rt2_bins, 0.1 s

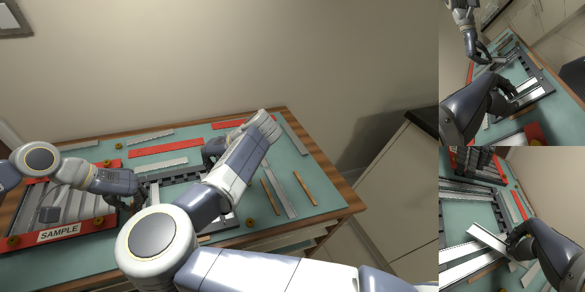R 506 -24 942, 0 -1 -100, 60 80 0, 0, tips 15 40 124, 24 53 125, 7 53 126, -10 43 56, -22 42 51. L 401 201 944, 0 -1 -100, -20 98 -1, 9, tips 15 -35 125, 24 -59 125, 7 -59 125, -10 -40 66, -21 -39 59. Base. Camera 114 -4 1456, 69 -6 -72, -8 -100 0

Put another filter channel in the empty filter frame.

0 121 138 128 128 127 156 254 128 128 128 128 128 128 128 128 128 128 128 128 128 128 128 128 128 128 128 128 128 229 128 128 128 128 128 128 128 128 128 128 128 128 128 128 128 128 128 128
